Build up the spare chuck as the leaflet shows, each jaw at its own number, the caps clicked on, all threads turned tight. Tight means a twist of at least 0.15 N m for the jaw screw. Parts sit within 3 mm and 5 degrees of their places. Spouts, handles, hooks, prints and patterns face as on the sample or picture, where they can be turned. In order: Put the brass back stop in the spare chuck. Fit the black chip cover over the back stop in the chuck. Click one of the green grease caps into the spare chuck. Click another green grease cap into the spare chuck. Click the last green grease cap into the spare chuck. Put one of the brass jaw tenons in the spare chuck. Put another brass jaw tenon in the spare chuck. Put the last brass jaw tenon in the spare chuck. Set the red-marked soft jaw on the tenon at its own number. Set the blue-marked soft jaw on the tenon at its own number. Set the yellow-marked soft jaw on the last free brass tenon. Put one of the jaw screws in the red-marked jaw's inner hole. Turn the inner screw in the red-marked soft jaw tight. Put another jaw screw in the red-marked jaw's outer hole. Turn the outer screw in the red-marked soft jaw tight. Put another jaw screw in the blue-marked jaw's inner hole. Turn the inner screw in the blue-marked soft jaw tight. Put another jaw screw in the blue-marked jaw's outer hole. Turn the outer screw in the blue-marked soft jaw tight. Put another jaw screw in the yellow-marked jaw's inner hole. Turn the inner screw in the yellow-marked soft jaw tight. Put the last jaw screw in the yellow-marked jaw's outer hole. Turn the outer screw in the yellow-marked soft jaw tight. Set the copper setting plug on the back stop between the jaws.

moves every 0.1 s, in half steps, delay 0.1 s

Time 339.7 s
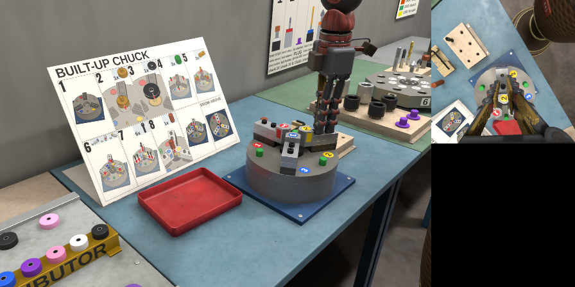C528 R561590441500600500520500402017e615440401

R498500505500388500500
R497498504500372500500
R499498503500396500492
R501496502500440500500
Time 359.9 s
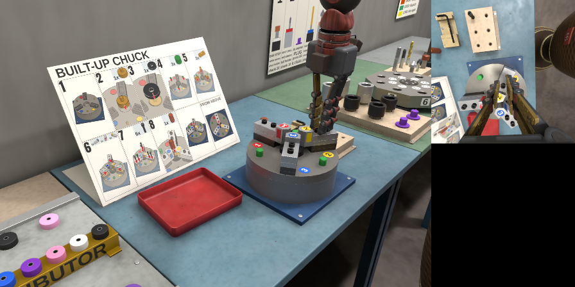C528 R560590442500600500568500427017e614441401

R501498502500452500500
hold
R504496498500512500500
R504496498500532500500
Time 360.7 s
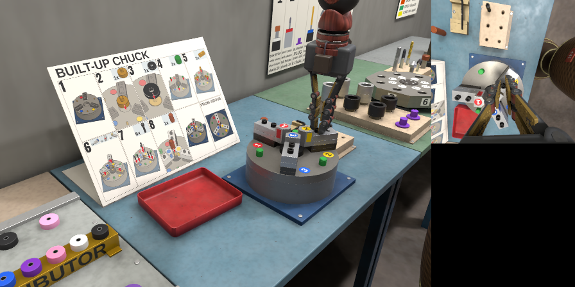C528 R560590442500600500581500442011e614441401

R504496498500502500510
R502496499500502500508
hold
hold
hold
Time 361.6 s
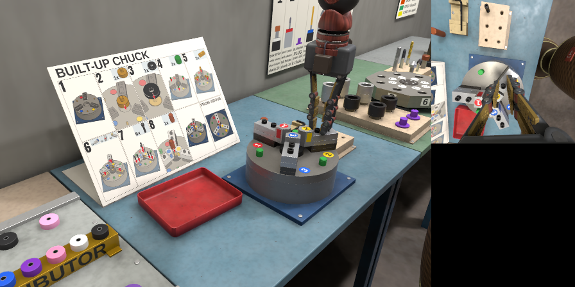C528 R560590442500600500581500441019e614441402

R503478501
R504470505500500500505
R516470528501496502500
R531476554501492502500
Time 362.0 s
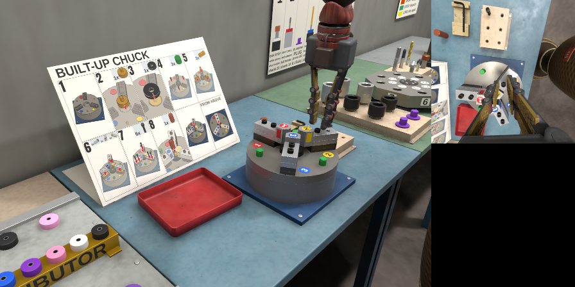C528 R560586443500600500581500441019e616439400

R544490581500488500500
R550504598500484500500
R554520612500478500500
R557530614500474500500
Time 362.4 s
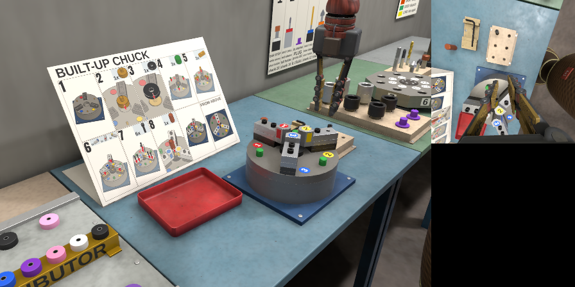C528 R568586460499600500586500449024e618440406

R559540614502474499500
R557546608504476498500
R550554594504478498500
R541556576502482499500
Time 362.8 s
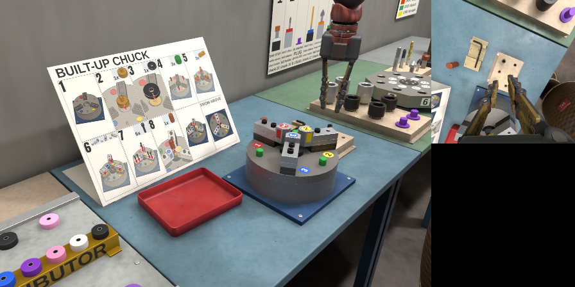C528 R579594483500600499593500464024e618447421

R528552549503488501500
R516542528
R507526510504496500500
R503512501502498499500
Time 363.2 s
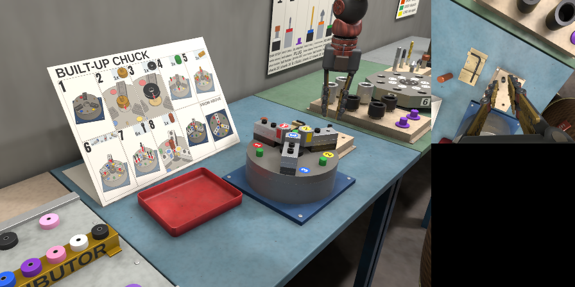C528 R584604492499600499596500471024e617454433

R502502499
hold
R502498499
hold
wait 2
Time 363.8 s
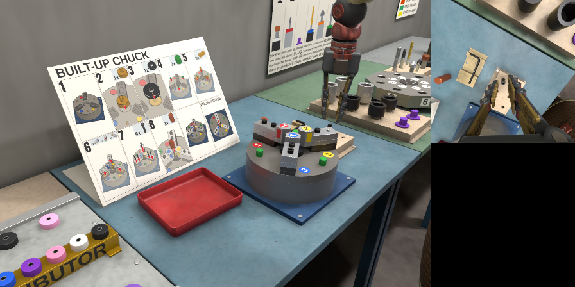C528 R584606492500600500596500472024e617455434

R502502499
R503508501
R503518501
R503526501
R502524499
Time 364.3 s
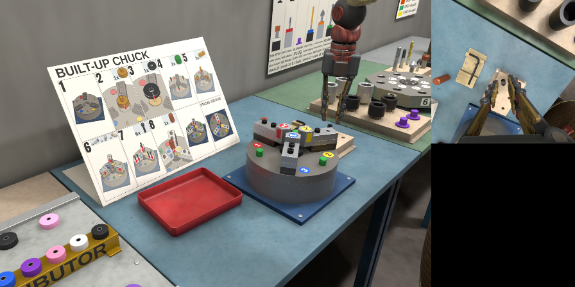C528 R584608493500600500596500472024e616457435

R502514499
hold
hold
hold
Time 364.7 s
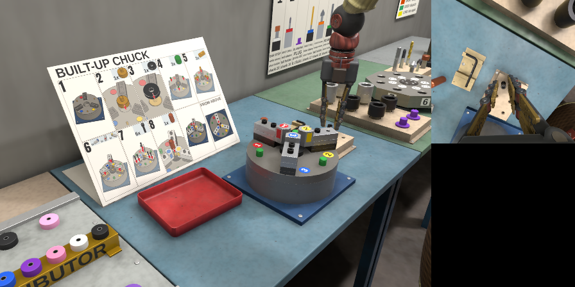C528 R584612492500600500596500472024e615459437

R502498499502500499476
hold
R502498499500500500500
hold
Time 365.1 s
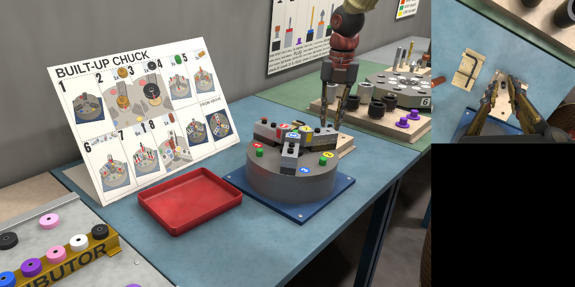C528 R584612492500600501596500472024e615459437

hold
hold
hold
hold
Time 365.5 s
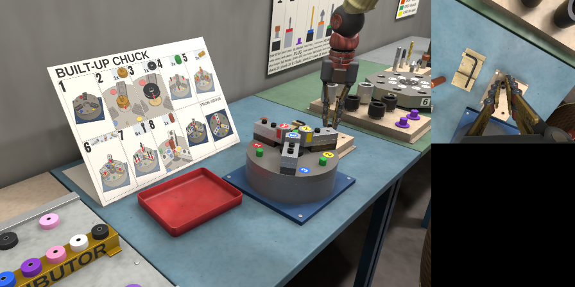C528 R584612493500600500596500472012e615459437

hold
hold
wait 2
R502494499
R502488499
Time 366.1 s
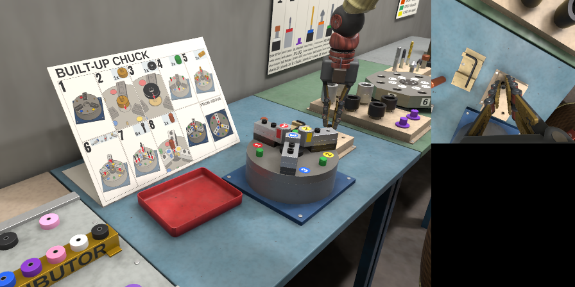C528 R584612493500600500596500472012e615459437

R502478499
R501466497
R498448492500498500500
R495434480500494500500
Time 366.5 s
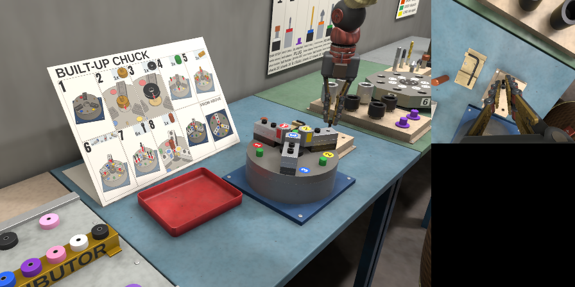C528 R584607492500600501596500472012e616457435

R487426460500484500500
R479426437500472500500
R469426417498462501500
R465428408497456499500
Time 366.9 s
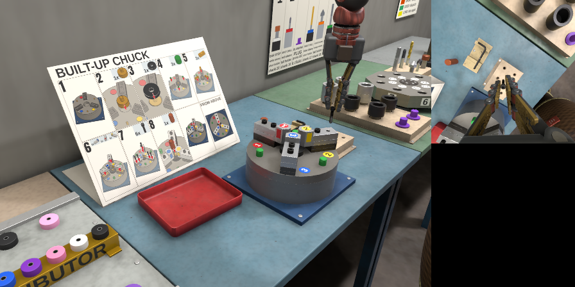C528 R581593483500600501599500485012e619448424

R462432403497452499500
R460438399497450499500
R462446398498452501500
R463456400498456501500
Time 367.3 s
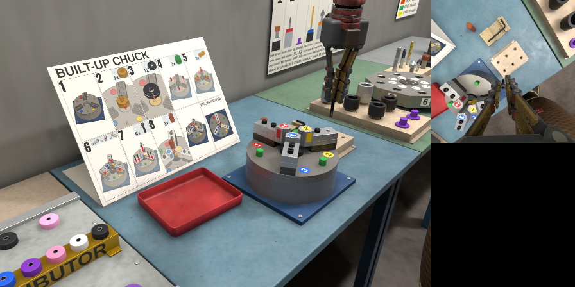C528 R572580463501600501598499518012e622439407

R467472409496464502500
R470486424496472500500
R480506450496482502500
R489518472498490501500
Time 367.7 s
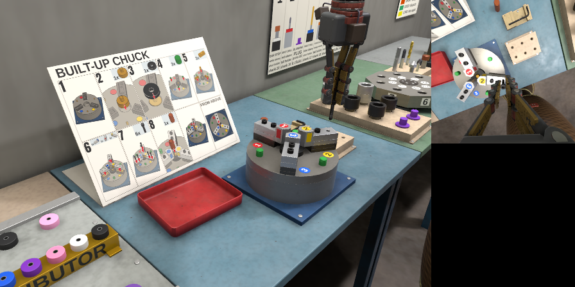C528 R566576446500600501591499541012e624435397

R498518487
R502510495
hold
hold
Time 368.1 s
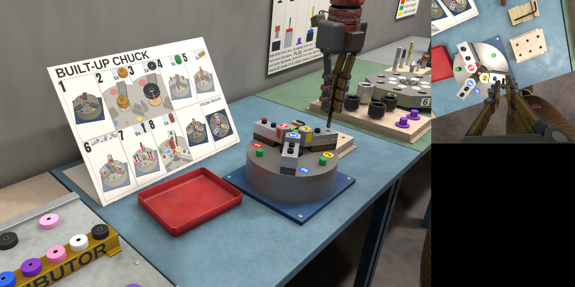C528 R565579444500600500590500543012e623436397

hold
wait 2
R502498499
R503502501
R503506501
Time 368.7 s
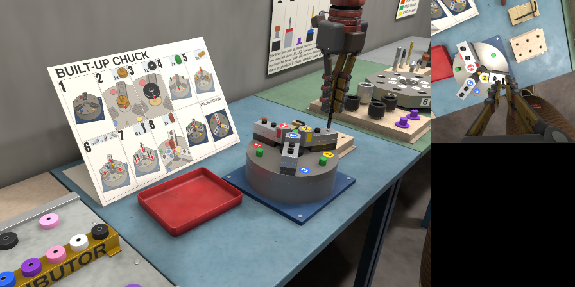C528 R565579444500600500590500543012e622436397

R503508501
R502508499
R502508499
R504508498
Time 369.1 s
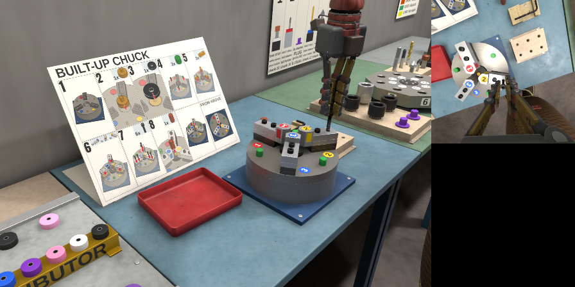C528 R565581444500600500590500543012e621437398

R504508498
R504508498
R502510499
R503510501
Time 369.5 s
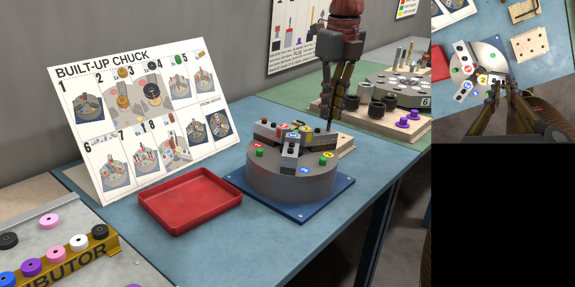C528 R565584444500600500590500543012e620438399

R503510501
R504508498
R504508498
R504508498
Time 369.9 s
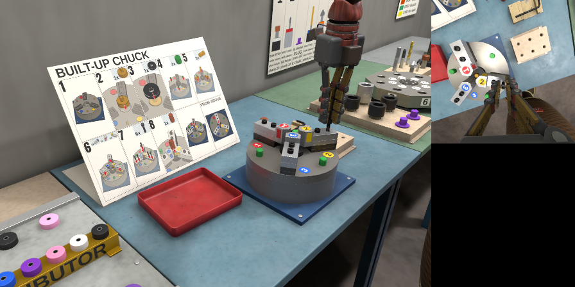C528 R565586444500600500590500543012e619439400

R502508499
R502508499
R502508499
R502508499
